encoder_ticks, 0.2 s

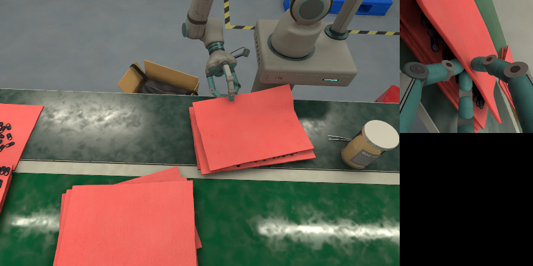R joints 98 16 43 108 62 76 -107, 203 -222 55, 90 26 -34, 41 -78 47, 11, tips 0 -15 177, 17 9 179, -11 5 177. Camera 813 -339 791, -53 2 -85, -2 100 3
3159,2231,2536,3273,2758,2911,826,11,0,-15,177,17,9,179,-11,5,177

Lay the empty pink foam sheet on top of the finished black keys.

3159,2230,2536,3273,2758,2911,827,29,0,-23,178,22,13,179,-21,12,178
